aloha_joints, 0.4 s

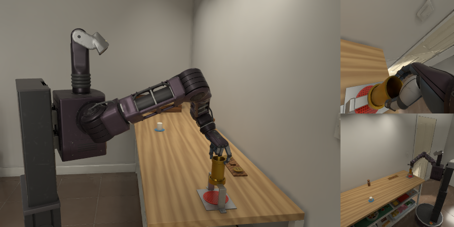R joints 120 24 -138 98 86 -79 134, 533 -192 180, 0 0 -100, 39 -92 0, 51, tips 12 7 105, 20 71 105, 5 70 105, -8 35 48, -18 34 43. Torso joints 679. Base. Camera -157 -1006 627, 48 84 -25, 87 -48 4
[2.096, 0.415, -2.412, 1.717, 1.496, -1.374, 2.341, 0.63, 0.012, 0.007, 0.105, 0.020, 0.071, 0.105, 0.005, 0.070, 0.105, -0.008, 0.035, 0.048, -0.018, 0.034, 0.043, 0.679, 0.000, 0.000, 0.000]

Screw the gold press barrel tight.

[2.153, 0.560, -2.433, 1.899, 1.233, -1.166, 2.046, 0.78, 0.012, 0.002, 0.105, 0.020, 0.077, 0.105, 0.005, 0.077, 0.105, -0.008, 0.035, 0.050, -0.018, 0.033, 0.045, 0.679, 0.000, 0.000, 0.000]
